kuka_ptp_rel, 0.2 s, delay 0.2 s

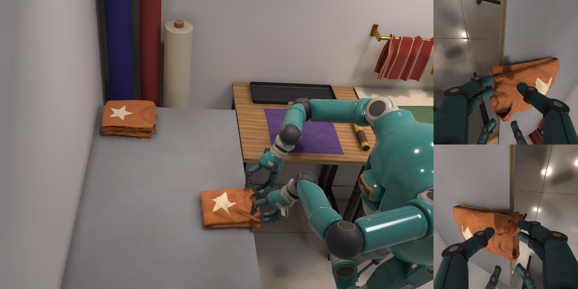R joints 67 52 -40 122 51 -87 -115, 515 -107 53, 44 23 -87, -89 -3 -46, 37, tips 0 -28 145, 12 27 147, -12 27 147. L joints 111 52 -90 118 -123 65 101, 510 25 54, 46 -19 -87, 89 3 46, 37, tips 0 28 145, 12 -27 146, -12 -27 146. Torso joints 410. Base. Camera 820 1110 1290, -9 -76 -65, -100 5 9

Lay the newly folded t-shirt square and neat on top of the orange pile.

R: PTP_REL {A1 -0.25, A2 0.28, A3 0.11, A4 1.04, A5 0.57, A6 -0.64, A7 0.69}
R: GRIP(38.1)
L: PTP_REL {A1 0.22, A2 -0.15, A3 0.28, A4 0.58, A5 1.25, A6 0.70, A7 0.15}
L: GRIP(37.4)
